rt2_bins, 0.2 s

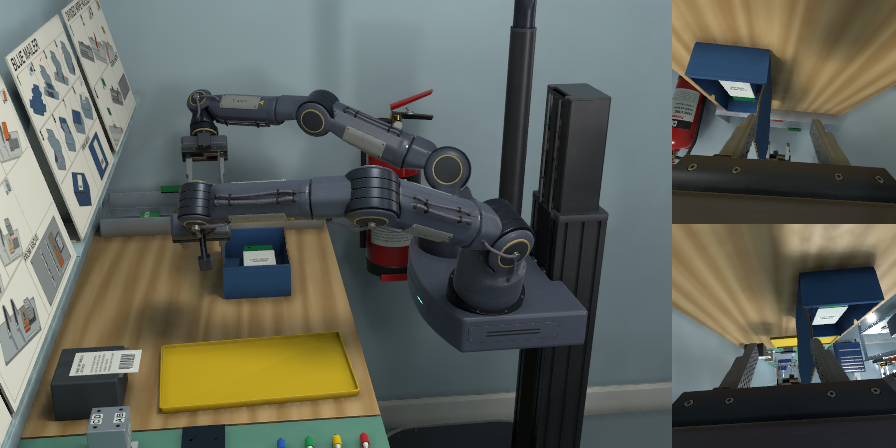R 635 -294 951, 0 77 -64, -100 0 -1, 62. L 637 79 951, -1 -77 -64, 100 0 0, 62. Base. Camera 585 1734 1641, -12 -92 -37, -99 13 0

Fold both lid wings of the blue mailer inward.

0 127 134 128 128 128 127 112 128 121 129 129 127 126 110 128 128 128
